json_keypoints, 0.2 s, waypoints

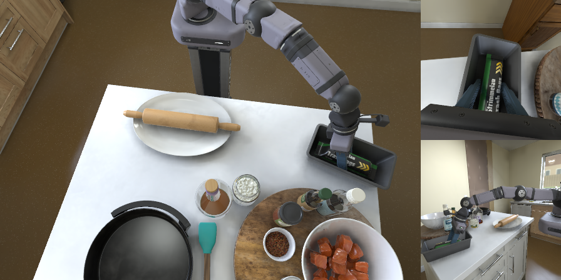R 516 556 25, 24 39 -89, 94 -31 12, 60. Camera 823 201 807, -37 -11 -92, -16 99 -5
{"arm": {"points": [487.7, 509.3, 131.4, 478.7, 568.4, 20.0, 553.8, 543.6, 29.3]}}

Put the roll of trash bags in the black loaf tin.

{"arm": {"points": [486.6, 509.6, 135.4, 477.8, 568.7, 24.0, 552.9, 544.0, 33.4]}}
